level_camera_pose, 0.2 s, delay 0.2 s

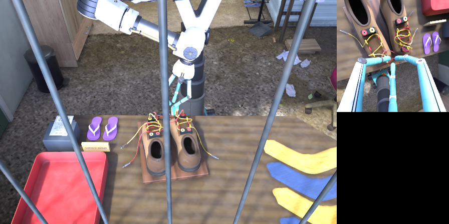R 4 857 876, -25 96 -8, -73 -13 67, 15, tips 0 -14 199, 12 7 200, -12 7 199. Base. Camera 1835, -1 72 69, 100 2 0
R501714469475596492427487567015t500500500i500500500m500500500 B500500500

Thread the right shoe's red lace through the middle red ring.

R492713479483598494483503598015
